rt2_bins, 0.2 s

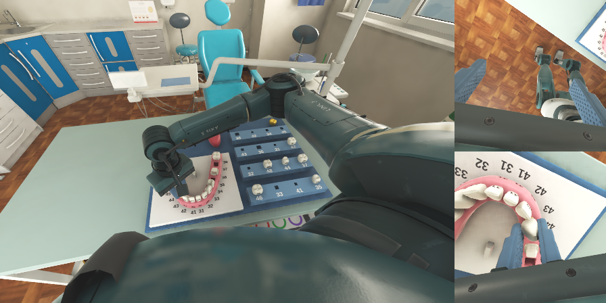R 388 -40 74, 0 0 -100, -30 96 0, 20. L 361 321 471, 0 0 -100, 0 -100 0, 110. Base. Head -30 48. Camera 97 -39 536, 58 -33 -74, -50 -87 0

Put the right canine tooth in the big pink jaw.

0 128 128 124 128 128 128 231 128 128 128 128 128 128 0 128 128 128 128 128
